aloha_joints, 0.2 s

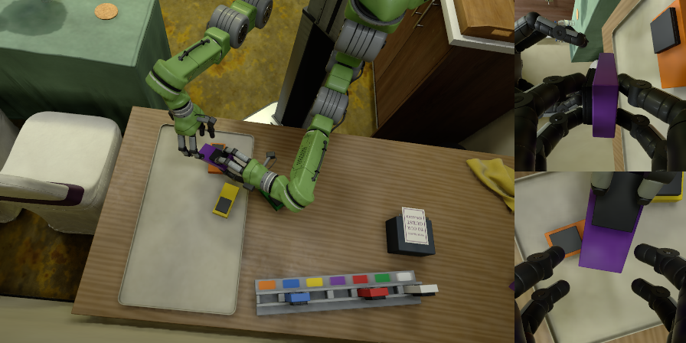R joints -26 31 64 16 72 -139 52, 550 114 148, -11 29 -95, 83 55 7, 62, tips 19 -39 146, 18 39 146, -18 39 146, -18 -39 146. L joints 32 -21 91 25 119 -127 -42, 523 195 139, 34 -89 -30, -13 27 -95, 23, tips 19 19 146, 18 -20 146, -18 -20 146, -18 19 146. Torso joints 640. Base. Camera 731 505 981, -30 -24 -92, -80 60 10
[0.557, -0.367, 1.585, 0.441, 2.070, -2.224, -0.732, 0.19, 0.019, 0.019, 0.146, 0.018, -0.020, 0.146, -0.018, -0.020, 0.146, -0.018, 0.019, 0.146, -0.449, 0.540, 1.114, 0.287, 1.258, -2.425, 0.899, 0.49, 0.019, -0.039, 0.146, 0.018, 0.039, 0.146, -0.018, 0.039, 0.146, -0.018, -0.039, 0.146, 0.640, 0.000, 0.000, 0.000]

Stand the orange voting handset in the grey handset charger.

[0.651, -0.313, 1.629, 0.375, 2.051, -2.332, -0.559, 0.07, 0.019, -0.002, 0.137, 0.018, 0.010, 0.132, -0.018, 0.010, 0.131, -0.018, -0.010, 0.132, -0.496, 0.528, 1.044, 0.389, 1.231, -2.483, 0.573, 0.50, 0.019, -0.040, 0.146, 0.018, 0.039, 0.146, -0.018, 0.039, 0.146, -0.018, -0.040, 0.146, 0.640, 0.000, 0.000, 0.000]
